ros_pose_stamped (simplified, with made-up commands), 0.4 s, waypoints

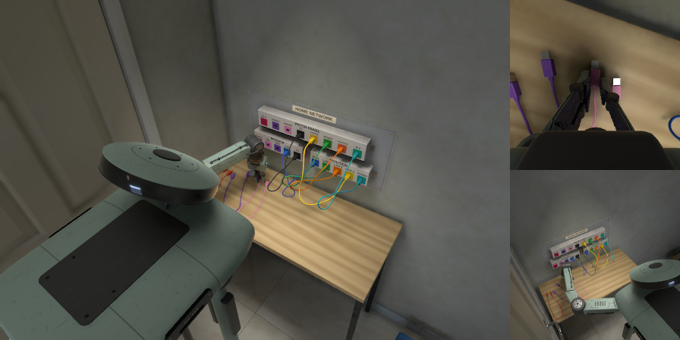R 802 256 24, 20 6 -98, 28 -96 0, 15. Base. Camera -167 -499 1123, 59 48 -65, 59 -81 -6
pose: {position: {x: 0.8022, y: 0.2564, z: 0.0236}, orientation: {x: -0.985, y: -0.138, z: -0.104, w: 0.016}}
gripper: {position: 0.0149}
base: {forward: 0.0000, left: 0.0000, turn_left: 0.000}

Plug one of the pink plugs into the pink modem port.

pose: {position: {x: 0.7482, y: 0.2485, z: 0.1612}, orientation: {x: -0.990, y: -0.062, z: -0.130, w: -0.004}}
gripper: {position: 0.0000}
